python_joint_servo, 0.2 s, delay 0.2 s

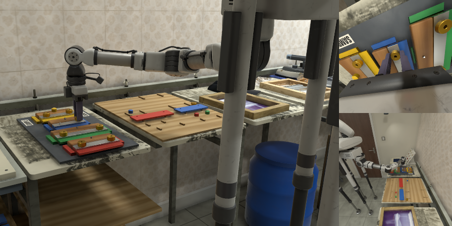R joints 12 75 -81 71 73 -94 155, 809 248 53, 0 -1 -100, -99 12 0, 25. Torso joints 666. Base. Camera -467 753 478, 78 -56 -29, -58 -82 3
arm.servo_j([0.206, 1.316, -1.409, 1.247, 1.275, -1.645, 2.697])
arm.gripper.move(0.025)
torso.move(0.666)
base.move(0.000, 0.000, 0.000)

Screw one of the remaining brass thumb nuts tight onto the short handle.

arm.servo_j([0.212, 1.326, -1.428, 1.252, 1.289, -1.629, 2.479])
arm.gripper.move(0.040)
